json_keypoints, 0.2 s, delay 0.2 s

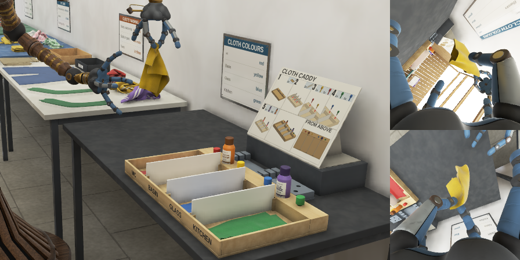R 675 -116 1214, 0 0 -100, 95 31 0, 1, tips 0 -4 176, 141 0 160, 0 16 178, -139 0 161. L 582 42 1018, 55 -83 0, 83 55 -1, 94, tips 0 57 179, 140 0 161, 0 -57 179, -139 0 161. Base. Camera -271 -2202 1521, 46 84 -29, 88 -48 3
{"right": {"points": [674.3, -116.0, 1333.7, 664.7, -119.5, 1213.7, 684.4, -113.1, 1213.7], "thumb": [0.0, -4.5, 175.8], "index": [140.5, -0.3, 160.3], "middle": [-0.3, 15.8, 178.0], "ring": [-138.9, 0.0, 161.1]}, "left": {"points": [515.9, 141.9, 1018.3, 630.0, 73.8, 1017.7, 534.8, 10.3, 1018.4], "thumb": [0.0, 57.2, 178.8], "index": [139.8, 0.3, 160.6], "middle": [0.1, -56.8, 178.6], "ring": [-138.7, -0.2, 161.3]}, "base": [0.0, 0.0, 0.000]}

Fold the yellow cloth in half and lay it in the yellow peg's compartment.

{"right": {"points": [671.3, -112.7, 1333.8, 661.4, -115.0, 1213.8, 681.1, -111.5, 1213.8], "thumb": [0.0, 3.4, 170.8], "index": [140.1, -0.3, 159.9], "middle": [0.0, 6.1, 173.1], "ring": [-140.0, 0.0, 160.1]}, "left": {"points": [523.2, 139.8, 1022.0, 637.5, 71.8, 1022.7, 542.1, 8.1, 1022.2], "thumb": [0.0, 57.2, 178.6], "index": [140.6, 0.3, 160.0], "middle": [0.1, -56.8, 178.8], "ring": [-140.0, -0.3, 160.1]}}
